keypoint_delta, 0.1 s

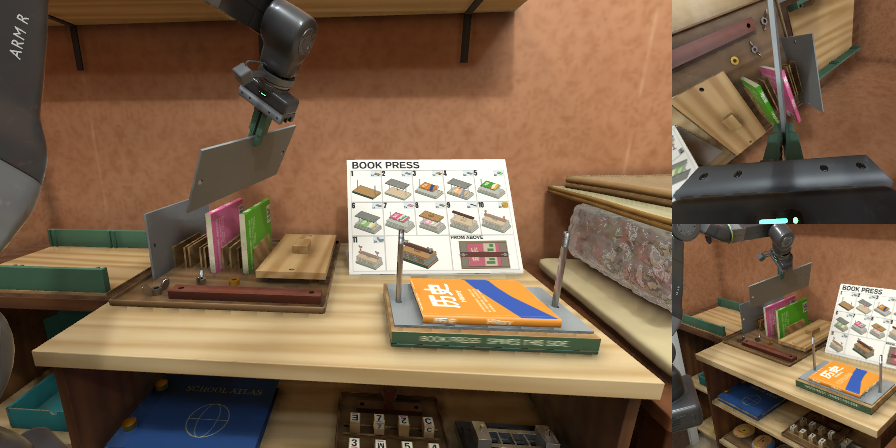R -173 -2 746, -42 81 40, -78 -55 30, 4. Base. Camera 1118, 0 24 97, 100 0 0

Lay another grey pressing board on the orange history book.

R555514457490482526500484525 B500500500
